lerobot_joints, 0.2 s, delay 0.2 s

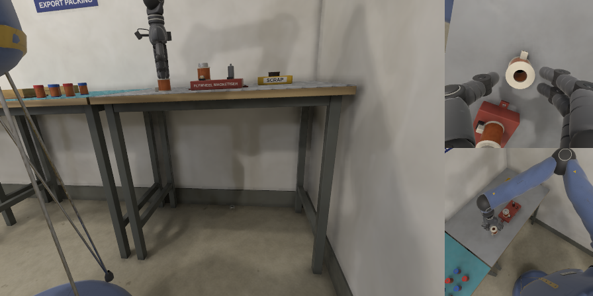R joints 107 -1 -108 101 -69 13 135, 626 222 871, 0 0 -100, 54 84 0, 65, tips 0 -45 177, 15 43 178, -15 43 177. Torso joints 605. Base. Camera 107 -602 845, 68 66 -31, 69 -73 -5
{"j1.pos": 107.4, "j2.pos": -1.2, "j3.pos": -107.7, "j4.pos": 100.8, "j5.pos": -69.0, "j6.pos": 13.5, "j7.pos": 134.6, "grip.pos": 43, "thumb_x.pos": 0.0, "thumb_y.pos": -44.7, "thumb_z.pos": 176.6, "index_x.pos": 15.2, "index_y.pos": 42.9, "index_z.pos": 177.8, "middle_x.pos": -15.2, "middle_y.pos": 43.3, "middle_z.pos": 177.5, "t1.pos": 604.5, "forward.pos": 0.0, "left.pos": 0.0, "turn_left.pos": 0.0}

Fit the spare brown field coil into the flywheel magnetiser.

{"j1.pos": 106.3, "j2.pos": -1.7, "j3.pos": -109.1, "j4.pos": 100.7, "j5.pos": -67.9, "j6.pos": 11.6, "j7.pos": 134.9, "grip.pos": 43, "thumb_x.pos": 0.0, "thumb_y.pos": -44.6, "thumb_z.pos": 176.7, "index_x.pos": 15.2, "index_y.pos": 43.0, "index_z.pos": 177.9, "middle_x.pos": -15.2, "middle_y.pos": 43.7, "middle_z.pos": 177.5, "t1.pos": 604.5, "forward.pos": 0.0, "left.pos": 0.0, "turn_left.pos": 0.0}
